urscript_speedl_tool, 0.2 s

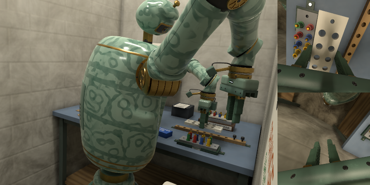R 294 173 631, -1 100 0, -20 0 98, 19. L 327 312 986, -1 100 1, 50 -1 86, 56. Base. Camera 1203, 1 18 98, 100 -7 0

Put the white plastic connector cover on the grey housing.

speedl(in_tool([0.000, 0.000, 0.000, 0.00, 0.00, 0.00]), a=5) # right
rq_move(210) # right
speedl(in_tool([-0.009, -0.019, 0.024, 0.01, -0.02, 0.04]), a=5) # left
rq_move(163) # left
set_base([0.000, 0.000, 0.00])
